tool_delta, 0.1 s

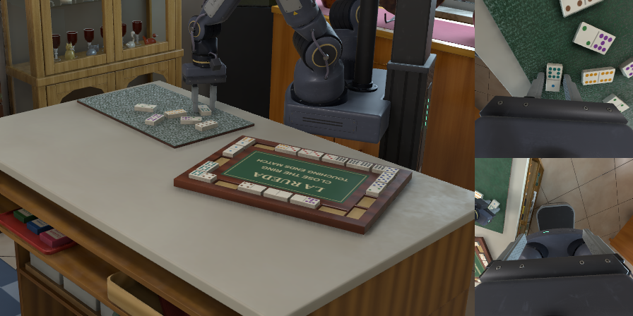R 64 397 2301, 0 100 0, 35 0 94, 110. L -75 688 2041, 0 100 0, -95 0 -30, 37. Base. Camera 713, 1 38 92, 100 -3 0

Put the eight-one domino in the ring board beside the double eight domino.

R500500500500500500500 L500500500500500500478
